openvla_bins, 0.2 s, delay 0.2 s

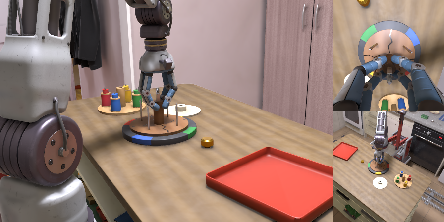R -22 -23 1043, 4 95 31, -91 16 -38, 8, tips 18 -11 147, 18 14 147, -18 12 147, -18 -8 148. Base. Camera 373, -4 -95 -30

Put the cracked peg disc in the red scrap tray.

128 119 125 128 128 128 0 128 130 127 128 125 127 128 125 126 128 132 126 128 128 128
